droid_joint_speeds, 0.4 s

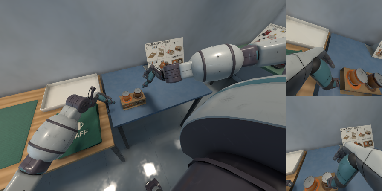R joints 29 92 -43 135 18 -51 133, 541 -394 228, 42 40 -82, 71 -71 2, 72, tips 22 12 153, 30 104 155, 6 104 154. L joints 51 23 -58 98 43 -57 78, 642 -158 97, -24 -69 -68, -95 2 31, 25, tips 21 -26 153, 22 -90 155, 9 -54 93. Torso joints 545. Base. Head -38 50. Camera 120 -47 719, 51 -40 -77, -62 -79 0

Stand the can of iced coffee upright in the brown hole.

[0.00, 0.03, 0.00, 0.01, 0.01, 0.01, 0.01, 0.39, 0.000, 0.000, 0.000, 0.000, 0.000, 0.000, 0.000, 0.000, 0.000, 0.00, 0.00, 0.00, 0.00, 0.00, 0.00, 0.00, 0.79, 0.000, 0.000, 0.000, 0.000, 0.000, 0.000, 0.000, 0.000, 0.000, 0.000, 0.000, 0.000, 0.000, 0.00, 0.00]
